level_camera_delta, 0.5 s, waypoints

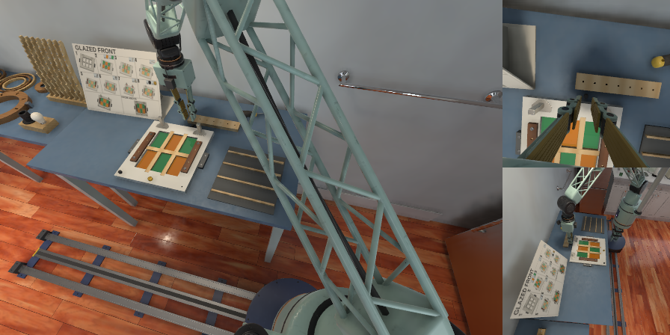R -287 639 732, 0 100 -2, 97 -1 -26, 27. Base. Camera 1581, 0 82 57, 100 0 0

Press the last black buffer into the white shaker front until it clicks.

R500517504502497500500 B500500500
